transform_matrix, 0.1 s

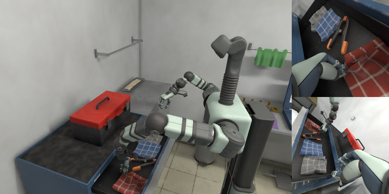R 363 -306 1076, 17 12 -98, 80 56 20, 22, tips 13 22 104, 18 57 105, 3 56 105, -11 57 103. L 529 127 890, 0 42 -91, 1 91 42, 0, tips 11 -35 104, 19 -40 105, 5 -39 106, -11 -39 102. Base. Camera 302 894 1734, 14 -89 -44, -99 -16 2
right matrix: -0.573 0.803 0.167 0.363 0.820 0.560 0.119 -0.306 0.002 0.205 -0.979 1.076; gripper: 0.022; thumb: 0.013 0.022 0.104; index: 0.018 0.057 0.105; middle: 0.003 0.056 0.105; ring: -0.011 0.057 0.103
left matrix: -1.000 0.014 0.002 0.529 0.014 0.906 0.423 0.127 0.004 0.423 -0.906 0.890; gripper: 0.000; thumb: 0.011 -0.035 0.104; index: 0.019 -0.040 0.105; middle: 0.005 -0.039 0.106; ring: -0.011 -0.039 0.102
base: 0.000 0.000 0.000

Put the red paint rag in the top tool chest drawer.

right ring: -0.011 0.056 0.103
left matrix: -0.999 0.038 0.012 0.528 0.040 0.901 0.432 0.121 0.006 0.432 -0.902 0.886; thumb: 0.015 -0.057 0.094; index: 0.016 -0.028 0.099; middle: 0.004 -0.032 0.102
